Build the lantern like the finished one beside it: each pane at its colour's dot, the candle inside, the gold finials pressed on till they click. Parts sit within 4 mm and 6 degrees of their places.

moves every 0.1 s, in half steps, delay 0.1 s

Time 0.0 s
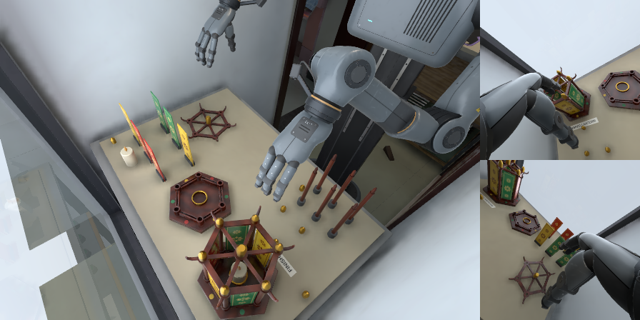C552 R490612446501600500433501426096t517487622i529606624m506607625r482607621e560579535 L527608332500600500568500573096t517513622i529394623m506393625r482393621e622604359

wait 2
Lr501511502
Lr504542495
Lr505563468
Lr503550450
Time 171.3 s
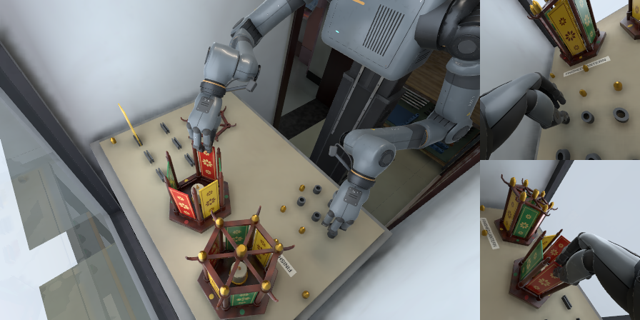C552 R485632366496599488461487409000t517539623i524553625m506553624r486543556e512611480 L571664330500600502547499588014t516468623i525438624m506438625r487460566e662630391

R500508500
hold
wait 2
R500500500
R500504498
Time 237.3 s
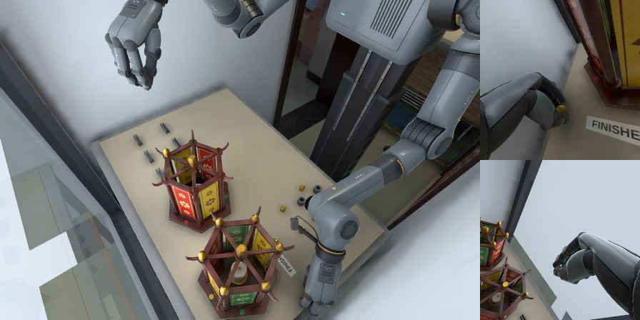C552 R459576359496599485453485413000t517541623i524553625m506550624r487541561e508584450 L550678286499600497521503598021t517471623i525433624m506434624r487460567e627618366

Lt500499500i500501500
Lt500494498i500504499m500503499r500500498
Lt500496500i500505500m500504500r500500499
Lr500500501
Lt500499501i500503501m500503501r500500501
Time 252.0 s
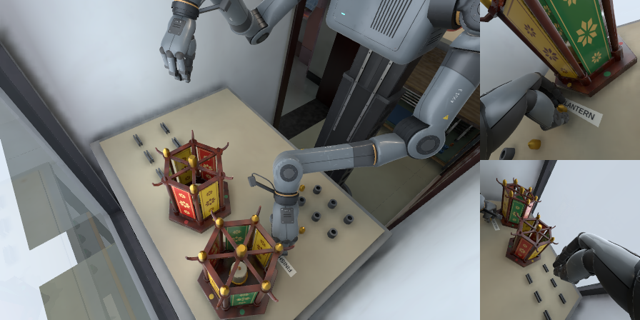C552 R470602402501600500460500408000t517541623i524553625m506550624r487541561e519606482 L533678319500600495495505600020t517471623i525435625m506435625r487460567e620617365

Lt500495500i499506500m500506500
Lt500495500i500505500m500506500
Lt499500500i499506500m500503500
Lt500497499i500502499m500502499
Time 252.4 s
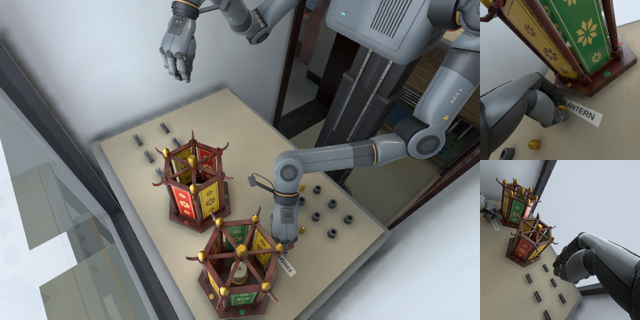C552 R470602402501600500460500408000t517541623i524553625m506550624r487541561e519606482 L533678319500600495495505600010t517467624i525440625m506441626r487460567e620617365

L500500500t501491497i500503498m500503497r500500498
Lt502486496i500504498m500505497r500500497
Lr500500497
Li500506498r500500497
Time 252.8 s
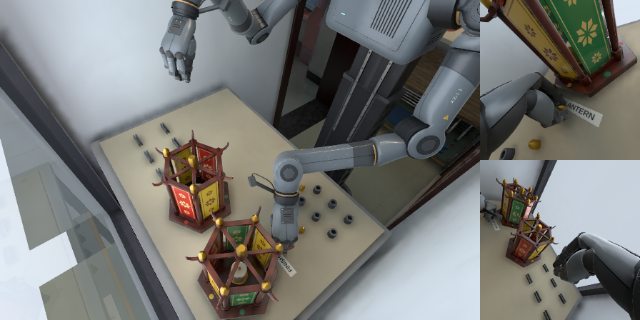C552 R470602402501600500460500408000t517541623i524553625m506550624r487541561e519606482 L533678319500600495495504600008t517466623i525441624m506442624r487460565e620617365

L500498500t500489497m500506498r500500497
L500492500r500500497
L500478500r500500497
L501466504
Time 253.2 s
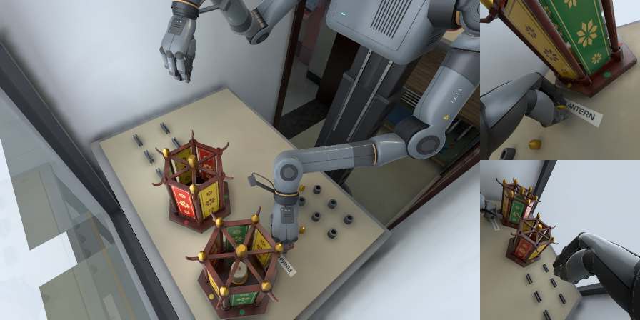C552 R470602402501600500460500408000t517541623i524553625m506550624r487541561e519606482 L533677319500600495495504600007t517466624i525441624m506442625r487460561e620617365

L505456519t501489496r500499497
L507446531500504500500e518502501
L507428529500510500500e521500493
L505410517500516498500m500506497r500499499
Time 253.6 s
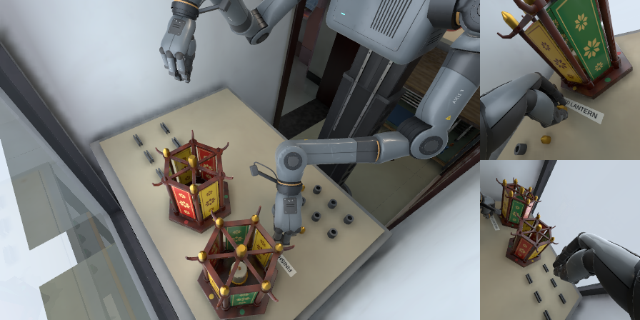C552 R470602402501600500460500408000t517541623i524553625m506550624r487541561e519606482 L534668323499600495496505600007t517466623i525441624m506442625r487459558e623617365

L503400508500520498500
L500396502502522500500
L500394500502524500500e505486471
L498392500500524500500e499484466
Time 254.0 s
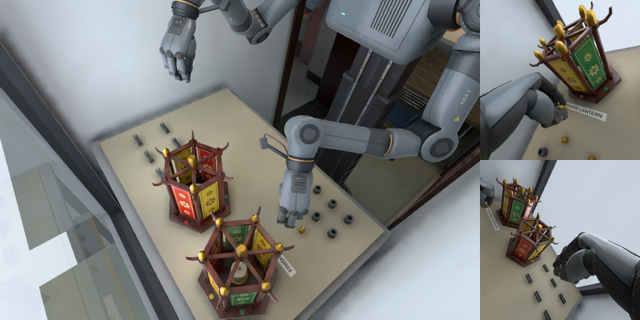C552 R470602402501600500460500408000t517541623i524553625m506550624r487541561e519606482 L535647326499600496511504599007t517466623i525442624m506443625r487458557e627616362

L494394501498524498500
L488400502500524498500
L467416507500526500500
L445438511500526500500
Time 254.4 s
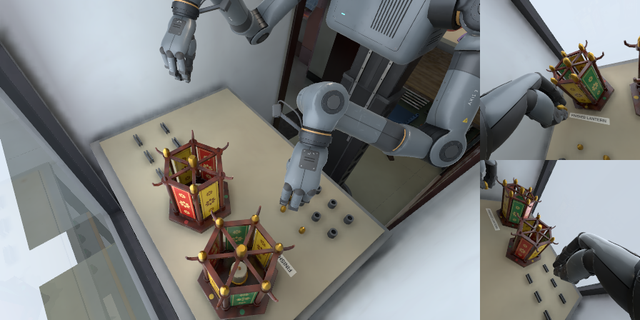C552 R470602402501600500460500408000t517541623i524553625m506550624r487541561e519606482 L533624326498600496529505596007t517466623i525442624m506443625r487458557e625613355

L422462517500526500500
L404482521500524500500
L398496522500524500500e432470493
L396500523500524502500e435468496
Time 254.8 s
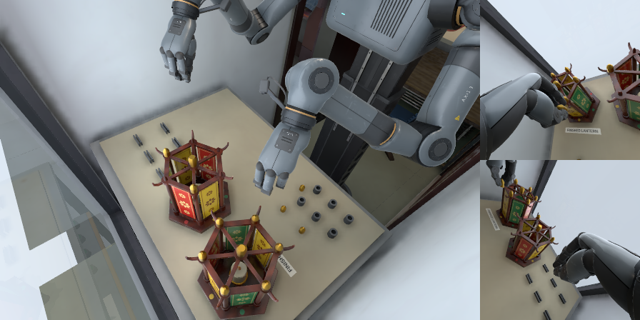C552 R470602402501600500460500408000t517541623i524553625m506550624r487541561e519606482 L518614329498600496547505588007t517466623i525442624m506443625r487458557e611607352

L396502523500524502500e435466500
L396502523500524502500
L396502523498522502500
L396500523498522502500
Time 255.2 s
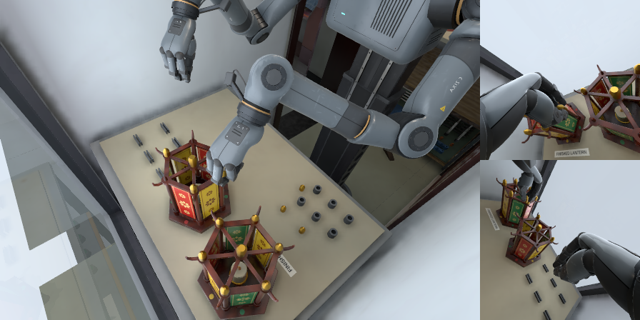C552 R470602402500600500460500408000t517541623i524553625m506550624r487541561e519606482 L495614334498600496562504578007t517466623i525442624m506443625r487458557e596600352

L394500523501524504500e434444506
L398504522501524504500e438434502
L412518518500524502500e448440506
L429534513500524502500e459456513
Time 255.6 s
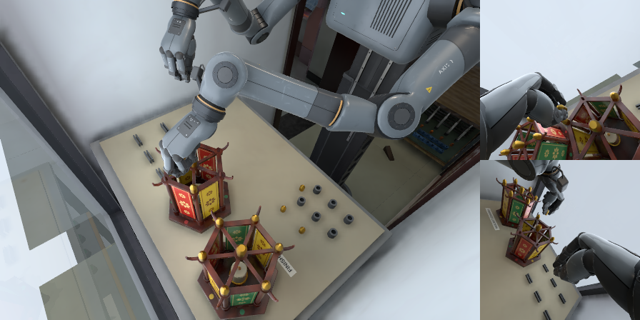C552 R470602402501600500460500408000t517541623i524553625m506550624r487541561e519606482 L472614339497600497575505566007t517466623i525442624m506443625r487458557e581587354

L456540505501518504500e478480514
L482536501501512504500
L498524500
L502512500
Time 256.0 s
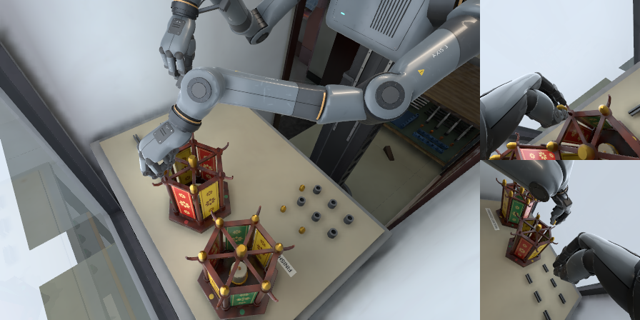C552 R469602402501600500460500408000t517541623i524553625m506550624r487541561e519606482 L461622340495600497584505555007t517466623i525442624m506443625r487458557e575581356

L500504500
L500504500
hold
hold
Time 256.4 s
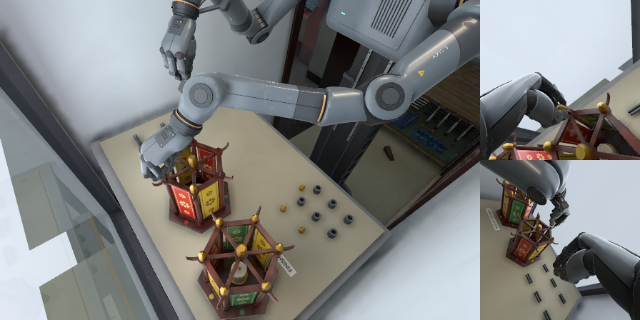C552 R470602402501600500460500408000t517541623i524553625m506550624r487541561e520606482 L461623340495600497584506554007t517466623i525442624m506443625r487458557e575582357

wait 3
L500502500
L498506498
L498508498
L500508500
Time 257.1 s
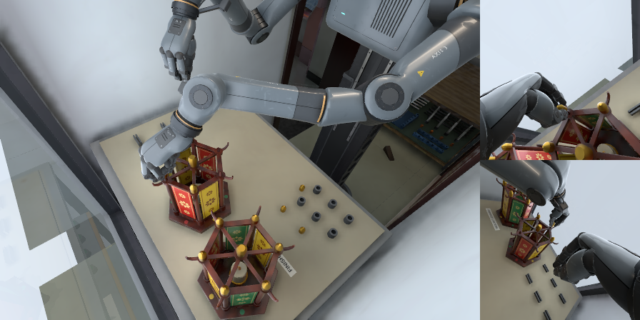C552 R470602402501600500460500408000t517541623i524553625m506550624r487541561e520606482 L461624340495600497584506554007t517466623i525442624m506443625r487458557e575582357

L500508500
L500510500
L500510500
L502510500
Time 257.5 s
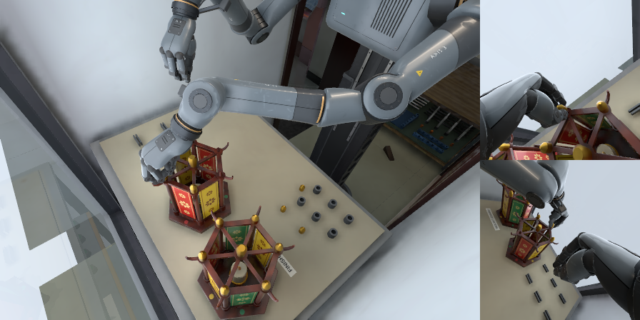C552 R470602402501600500460500408000t517541623i524553625m506550624r487541561e520606482 L461626340495600497584506554007t517466623i525442624m506443625r487458557e575582357

L502510500
L500510500
L500506500
hold
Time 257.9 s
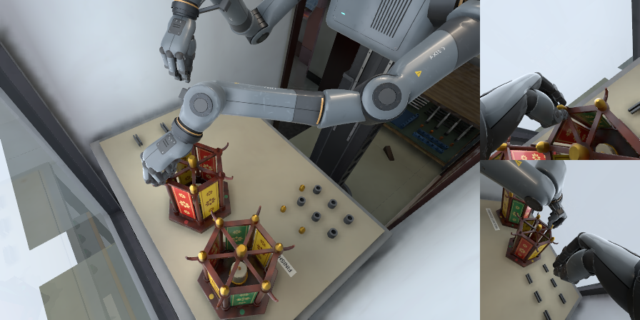C552 R470602402501600500460500408000t517541623i524553625m506550624r487541561e520606482 L461628340495600497584506554007t517466623i525442624m506443624r487458557e575583358

hold
hold
Lt500495499i500503499m500503499
L500502500t500501500i500501500m500501500
Li500499500m500499500
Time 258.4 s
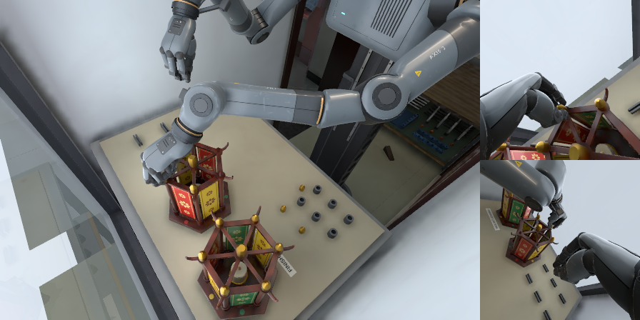C552 R470602402501600500460500408000t517541623i524553625m506550624r487541561e520606482 L461628340495600497584506554008t517466623i525441624m506442625r487458557e575583358

Lt500501500i500498500m500498500
Lt500501500i500497500m500497500
Lt500502500i500497500m500497500
R500500500 Lt500503500i500497500m500497500
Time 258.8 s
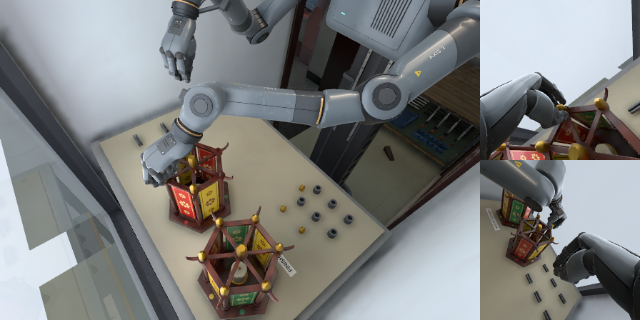C552 R470602402501600500460500408000t517541623i524553625m506550624r487541561e520606482 L461629340495600497584506554013t517468623i525439625m506440625r487458557e575583358

Lt500502500m500496500r500501503
Li500498500r500501505
Lr500502506
L500494500r500501506
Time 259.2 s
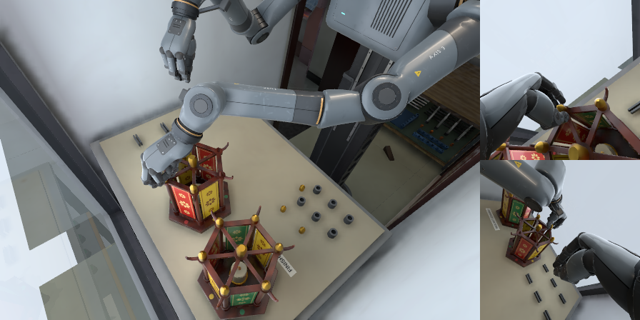C552 R470602402501600500460500408000t517541623i524553625m506550624r487541561e520606482 L461629340495600497584506554018t517470623i525436625m506436625r487459560e575583358

L500482500r500500505
L502474500t500499500m500501500
L502476498t501493499i500503500m500503499r500500501
L502484498t500498500i500502500m500502500r500500501
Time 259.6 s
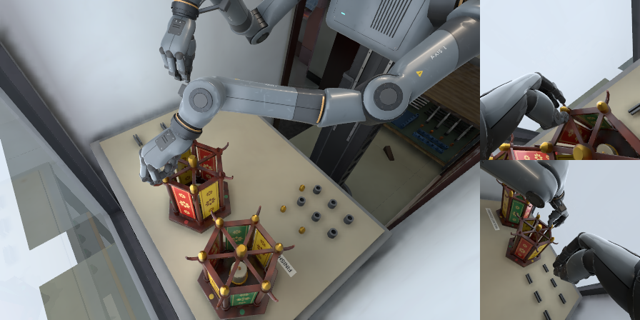C552 R470602402501600500460500408000t517541623i524553625m506550624r487541561e520606482 L461625340495600497584506554018t517470623i525436625m506436625r487460566e575582357

Lt500497499m500502499
Lt501490497i500506498m500506498r500500498
Lt500498500i500504500m500504500r500501500
Lt499500501m500503501r500500501
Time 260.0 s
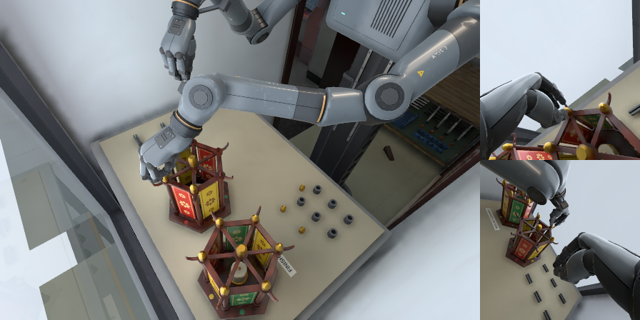C552 R470602402501600500460500408000t517541623i524553625m506550624r487541561e520606482 L461623340495600497584506554005t518462622i525441624m506441623r487460566e575582357

Lt499502502i500502501m500502501r500500501
Lt500499501i500504500m500504500
Lt500497500i500505500m500505500
Lt500496500i500505500m500504500
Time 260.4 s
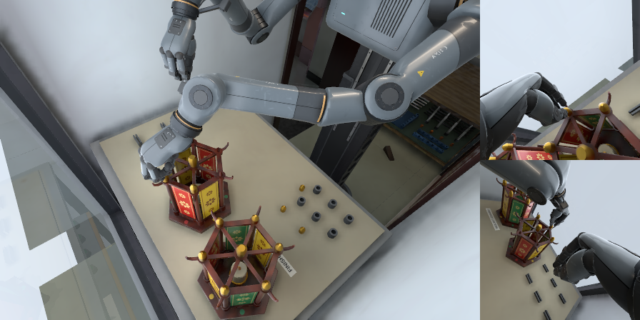C552 R470602402501600500460500408000t517541623i524553625m506550624r487541561e520606482 L461623340495600497584506554002t517463623i524444625m506445624r487460567e575582357

Lt500496500i500504500m500503500
L500500500t500496500m500502500
L500502500t501494498i500504499m500503499r500500499
L500510500t501493497i500505498m500504498r500500497
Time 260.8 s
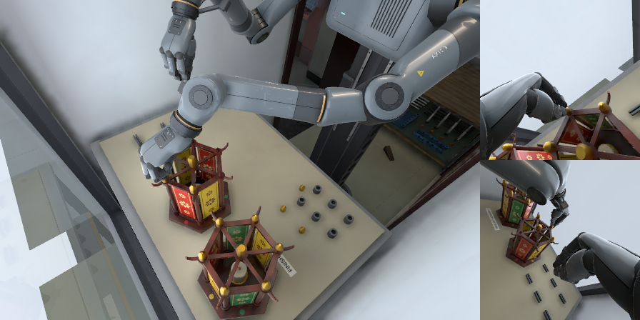C552 R470602402501600500460500408000t517541623i524553625m506550624r487541561e520606482 L461623340495600497584506554000t517459624i524448625m506448624r487460567e575582357

L502520498t501495498i500503499m500503499
L504528497i500503499r500500497
L503534495
L503542493i500505498r500499498
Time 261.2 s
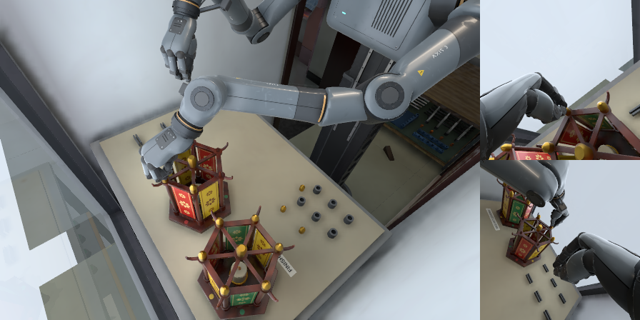C552 R470602402500600500460500408000t517541623i524553625m506550624r487541561e520606482 L461624340493600497584508554000t517458623i524448625m506451623r487460563e575582357

L503550493
L503550493
hold
Lr500500501
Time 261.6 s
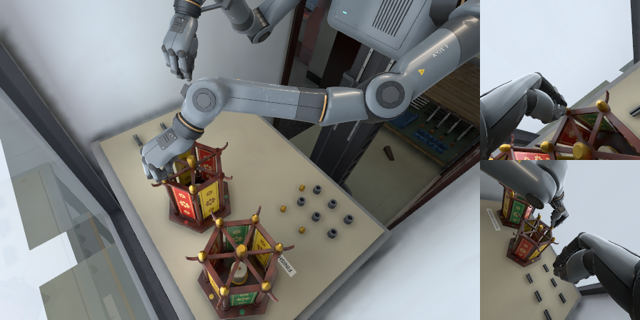C552 R471601403500600500460500408000t517541623i524553625m506550624r487541561e520606482 L461625340492600496584509554000t518457622i524446625m506451623r487459562e575582358

hold
hold
hold
hold
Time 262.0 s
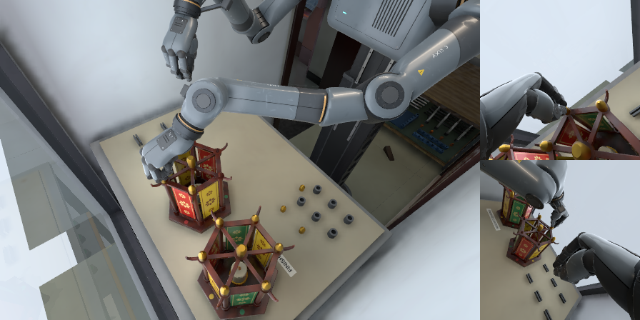C552 R471601402500600500460500408000t517541623i524553625m506550624r487541561e520606482 L461625340492600496584509554000t518457622i524445626m506452622r487459563e575583358

hold
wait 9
L503524495
L502502498t500497499i500506498
L497480496t500499500i500502500m500499500
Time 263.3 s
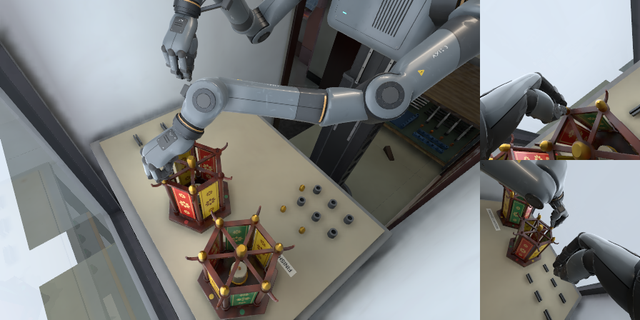C552 R471601402500600500460500408000t517541623i524553625m506550624r487541561e520606482 L461625340492600496584509554000t518457622i524445626m506453622r487459563e575583357

L498456498t500501500i500499500
L502428502498500500500t500506500i501494500m500493500r500500502e497476482
L505412503498500502500t499510500i501489500m500488501r500501503
L502406502t499509501i501493499m500488502
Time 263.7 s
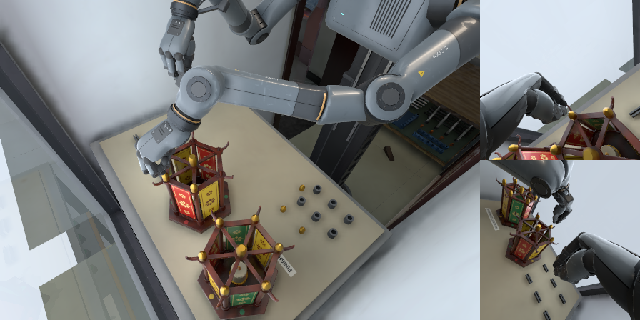C552 R469602401501600500460501408000t517541623i524553625m506550624r487541561e519606482 L461619339495600497584506554000t518458623i524445626m506451623r487459563e575580355

L500410502500502500500i500497499r500500502
L498412500r500500501
L498416500498500502500t499503500i500499500m500497500r500500501
L500428502t500508500i501494500m500492500
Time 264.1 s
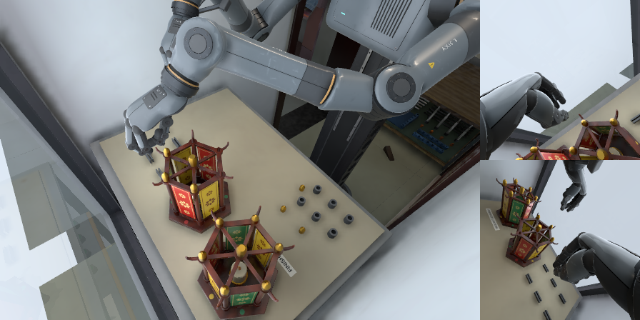C552 R470602402501600500460500408000t517541623i524553625m506550624r487541561e519606482 L461596340493600496584507554013t517468623i525437625m506439624r487460566e573573353

L502446502m500493500
L500470500t500505500
hold
hold
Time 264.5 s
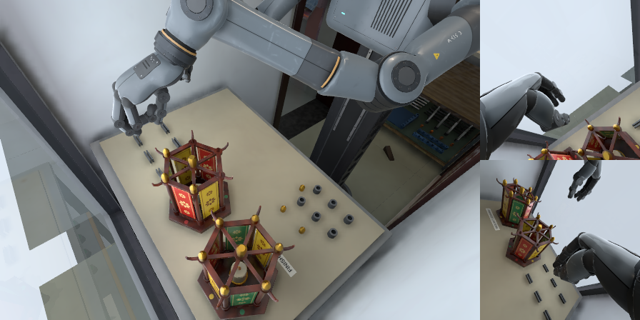C552 R470602402501600500460500408000t517541623i524553625m506550624r487541561e519606482 L461584340492600496584509554026t517474623i525432625m506432624r487460567e571568352

L500502500
hold
L504504501500502500500
L509514505502506498500
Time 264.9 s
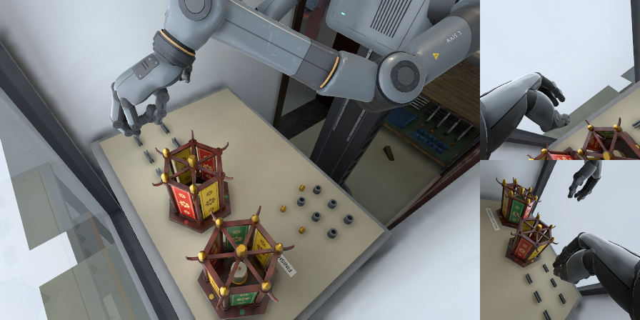C552 R470602402501600500460500408000t517541623i524553625m506550624r487541561e519606482 L461584340492600496584509554028t517475623i525431625m506431624r487460567e571568352

L515528508506508497500
L522540511507512495500
L532550513509518493500e526550500
L543556513511520494500e533564503
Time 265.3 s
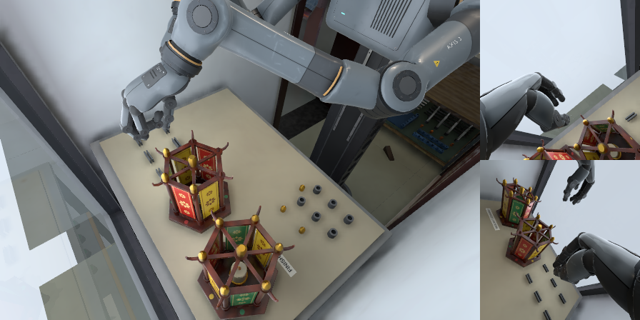C552 R470602402501600500460500408000t517541623i524553625m506550624r487541561e519606482 L464590342495600499587505549028t517475623i525431625m506431624r487460567e574573351

L555562514511522494500e543570503
L564562508512524496500e552574506
L573562501512524498500e558578511
L584562493512524500500e567580516
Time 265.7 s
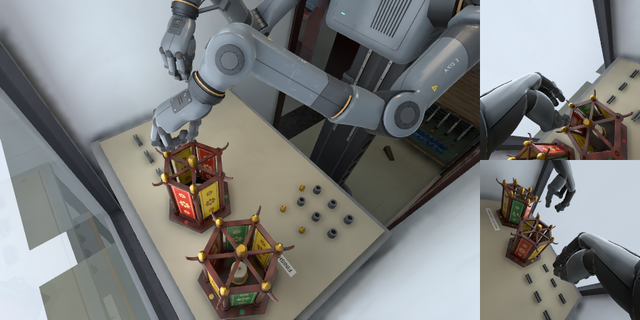C552 R470602402501600500460500408000t517541623i524553625m506550624r487541561e519606482 L476603345499600508594499533028t517475623i525431625m506431624r487460567e583588352

L595558485511522502500e576578522
L604554477507518503500e581574528
L613550470503516504500e586568533
L618546465499514506500e589560538
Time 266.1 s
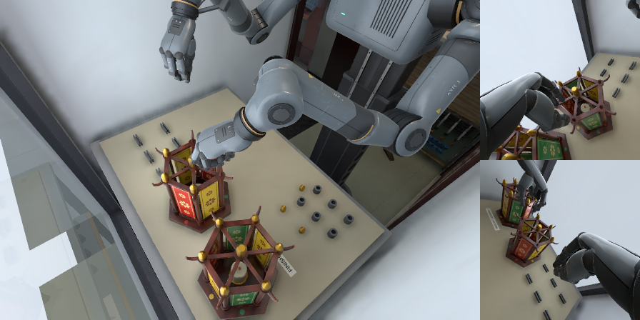C552 R470602402501600500460500408000t517541623i524553625m506550624r487541561e519606482 L496616343498599516598499517028t517475623i526431625m506431624r487460567e600605357

L622542464497510505500e590550542
L624538464494508503500e586540543
L622532466490506502500e582532544
L615528472490506500500e573524541
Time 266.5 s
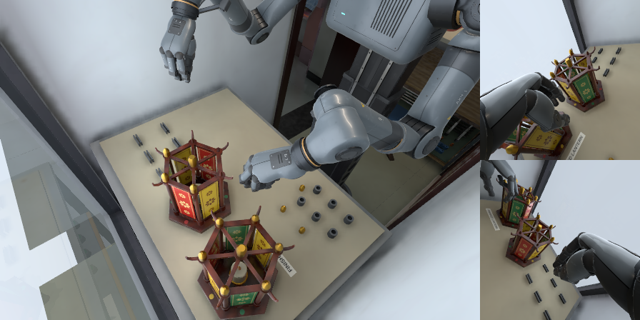C552 R470602402501600500460500408000t517541623i524553625m506550624r487541561e519606482 L522625335495599513599504509028t517475623i526431625m506431624r487460567e620617366

L605520475489504498500e565516538
L590514482489502498500e556510532
L573510486491502495500e545506525
L555508489493502495500e531502519
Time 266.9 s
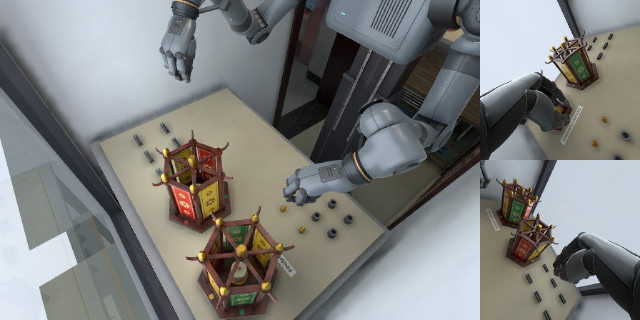C552 R470602402501600500460500408000t517541623i524553625m506550624r487541561e519606482 L545629329494600505600505506028t517475623i526431625m506431624r487460567e635621375

L533504493495502497500e520502513
L514502498
L504500499
L500500500500500500500
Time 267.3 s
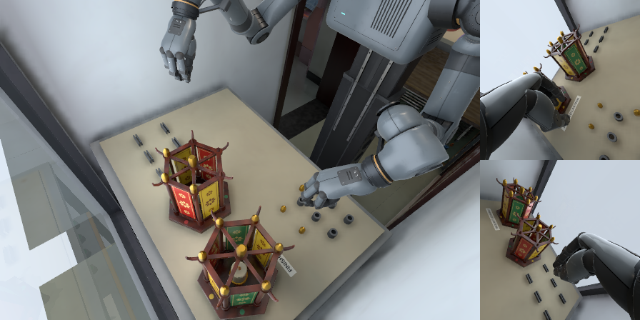C552 R470602402501600500460500408000t517541623i524553625m506550624r487541561e519606482 L554631328496600502600504505028t517475623i525431625m506431624r487460567e639621378

hold
hold
L500510500e512498498
L500528500e529496493
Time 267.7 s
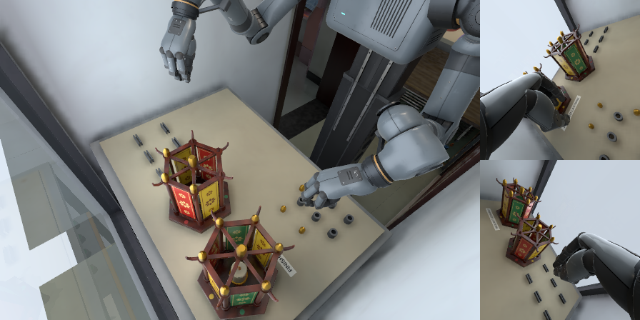C552 R470602402501600500460500408000t517541623i524553625m506550624r487541561e519606482 L554631328496600502600504505028t517475623i526431625m506431624r487460567e640621378

L502554502e535496501
L502576502
L502588502
L503592504
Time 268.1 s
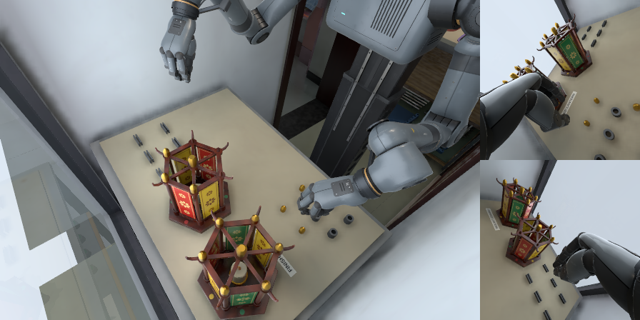C552 R470602402501600500460500408000t517541623i524553625m506550624r487541561e519606482 L554644328497600502600503505028t517475623i526431625m506431624r487460567e645621379

L503594504
L502590502
L504576501
L502554502e498502512
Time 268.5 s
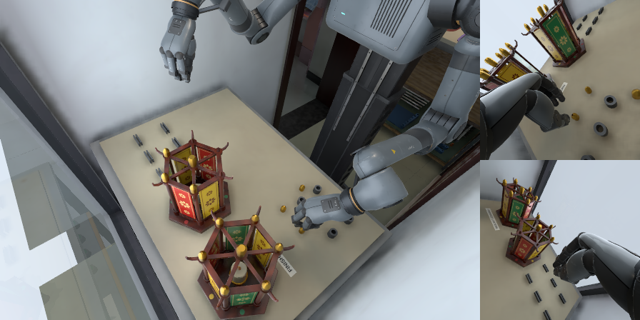C552 R470602402501600500460500408000t517541623i524553625m506550624r487541561e519606482 L555664328497600502600503505028t517475623i526431625m506431624r487460567e648621383

L500530502e496502511
L500512500
L500504500
hold
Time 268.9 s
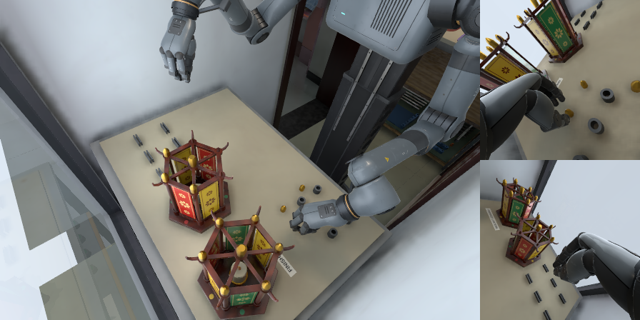C552 R470602402501600500460500408000t517541623i524553625m506550624r487541561e519606482 L555670329496600502600504505028t517475623i526431625m506431624r487460567e647621384

hold
L500502500t500499500
L500514500500500502500
L498528502t500495499i500502499m500502499r500500499e509498491
L500536502t500498500i500502500m500502500r500500501e515496481
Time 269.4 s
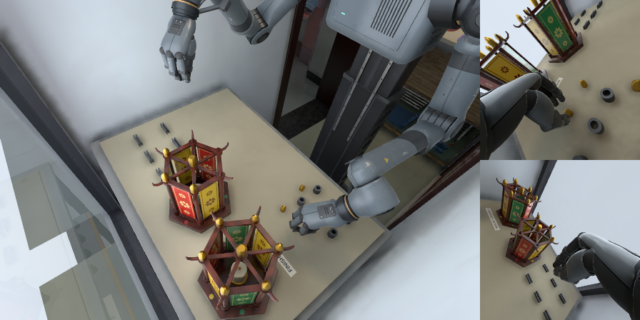C552 R470602402501600500460500408000t517541623i524553625m506550624r487541561e520606482 L555671329496600502600504505027t517475623i526431625m506431624r487460567e647621384

L502534500i500501500m500501500r500500501e510496486
L500520500t500496499i500502500m500502500r500500499
Lt500500501i500501500m500501500r500500499
Lt500499500
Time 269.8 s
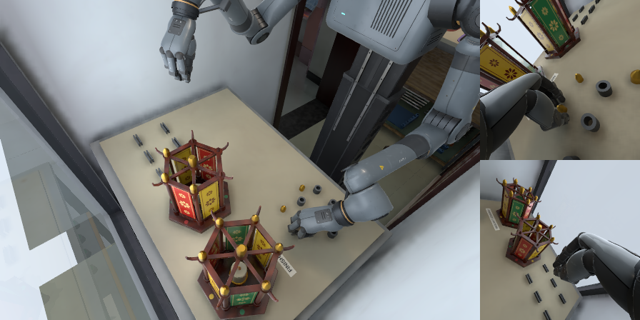C552 R470602402501600500460500408000t517541623i524553625m506550624r487541561e519606482 L555678329496600502600504505023t517472623i525433624m506433624r487460567e649620382

L500498500t500495499i500503499m500503499r500500498
Lt500497500i500504500m500504500r500500501
Lt500497501
Li500502501m500503501
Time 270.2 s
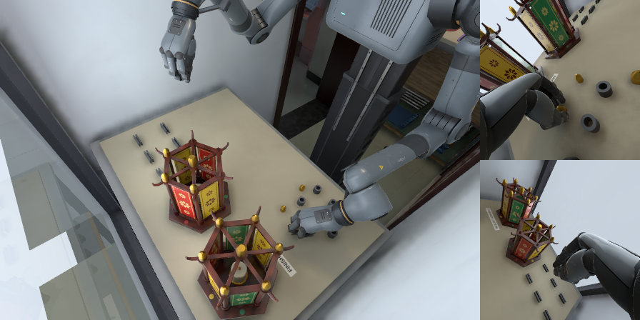C552 R470602402501600500460500408000t517541623i524553625m506550624r487541561e519606482 L555678329495600502600504505016t517468623i525436624m506436624r487460565e649620382

Lt500496500i500504500m500504500
L500500500t500495500i500504500m500504500
Lt500499500i500505500m500502500
Lt500497499i500501500
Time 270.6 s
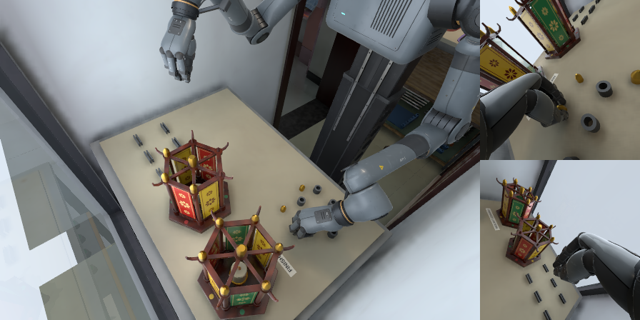C552 R470602402501600500460500408000t517541623i524553625m506550624r487541561e519606482 L555678329495600502600504505011t517467624i525439625m506439625r487460567e649620382

Lt501492497i500502498m500503498r500500498
Lt501488496i500503498m500504498r500500497
Lt500492498r500500497
L500498500t500493498r500500497
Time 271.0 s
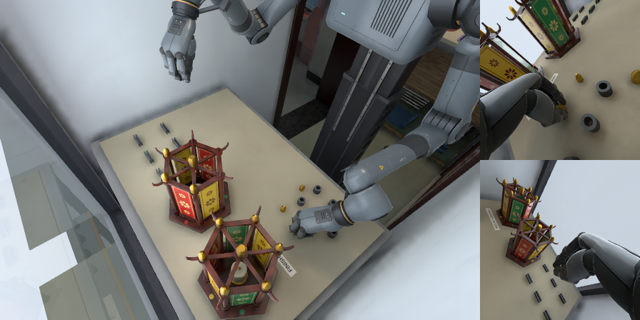C552 R470602402501600500460500408000t517541623i524553625m506550624r487541561e519606482 L555678329495600502600504505008t517465623i525440624m506440624r487460565e649620382

L500492500i500504499r500500497
L500478500t501492497r500500497
L498462502r500500497
L489444510500494500500m500504498r500500497
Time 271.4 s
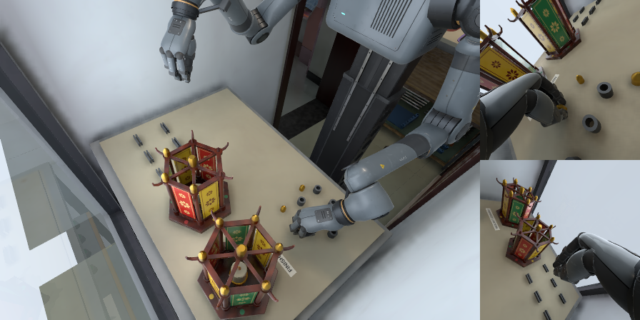C552 R470602402501600500460500408000t517541623i524553625m506550624r487541561e519606482 L555676329495600502600505505008t517465623i525440624m506440624r487460561e649620382

L477432518500488500500i500505499
L457428533500486500500t500492498m500505498r500499498e483506509
L442428544500484500500t500491498e476504500
L432430545500484500500t500490497r500499499e470504489
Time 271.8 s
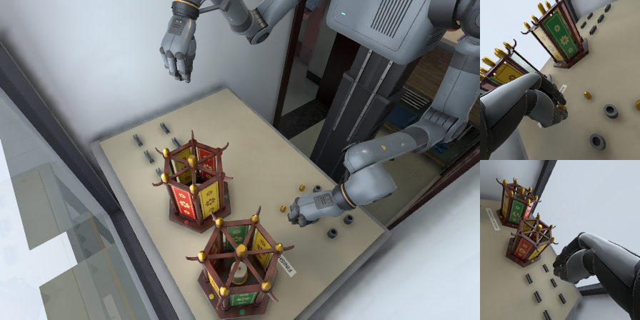C552 R470602402501600500460500408000t517541623i524553625m506550624r487541561e519606482 L549662333495600501599505512008t517465623i525440624m506440624r487459558e648621384

L428432544500484500500t501489496r500499499e462502478
L425432538500484500500r500499499e456500464
L424432532500484502500t501490497i500505498r500499499e442498467
L423432524500484502500e433492460
